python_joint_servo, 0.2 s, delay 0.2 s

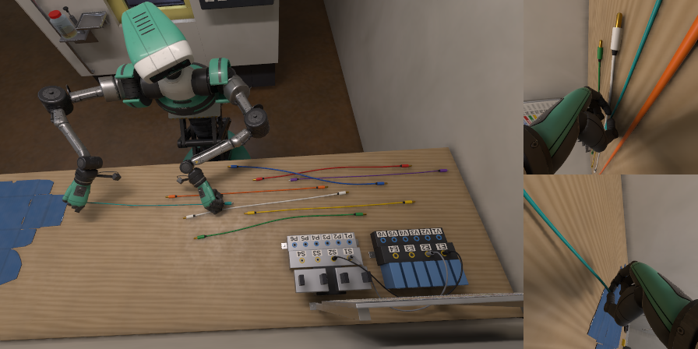R joints 139 59 -127 105 -131 78 -143, 601 -401 61, -1 -69 -73, 100 -1 0, 0, tips 17 39 107, 19 52 109, 6 46 63, -10 43 55, -22 42 51. L joints 107 34 -98 99 39 -99 48, 609 195 3, 2 68 -73, -100 2 -1, 0, tips 17 -38 106, 18 -60 108, 6 -44 74, -10 -40 66, -22 -39 59. Torso joints 156. Base. Camera 976 395 1003, -45 -3 -89, 3 100 -5
right.servo_j([2.419, 1.031, -2.222, 1.837, -2.280, 1.354, -2.502])
right.gripper.move(0.000)
right.move_thumb(0.017, 0.039, 0.107)
right.move_index(0.019, 0.052, 0.109)
right.move_middle(0.006, 0.046, 0.063)
right.move_ring(-0.010, 0.043, 0.055)
right.move_little(-0.022, 0.042, 0.051)
left.servo_j([1.863, 0.587, -1.712, 1.731, 0.676, -1.731, 0.841])
left.gripper.move(0.000)
left.move_thumb(0.017, -0.038, 0.106)
left.move_index(0.018, -0.060, 0.108)
left.move_middle(0.006, -0.044, 0.074)
left.move_ring(-0.010, -0.040, 0.066)
left.move_little(-0.022, -0.039, 0.059)
torso.move(0.156)
base.move(0.000, 0.000, 0.000)

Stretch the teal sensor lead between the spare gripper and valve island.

right.servo_j([2.419, 1.030, -2.222, 1.835, -2.279, 1.353, -2.503])
right.move_thumb(0.019, 0.051, 0.100)
right.move_index(0.022, 0.041, 0.101)
right.move_ring(-0.010, 0.043, 0.056)
left.servo_j([1.861, 0.586, -1.713, 1.728, 0.679, -1.729, 0.837])
left.move_thumb(0.017, -0.042, 0.106)
left.move_little(-0.021, -0.039, 0.059)
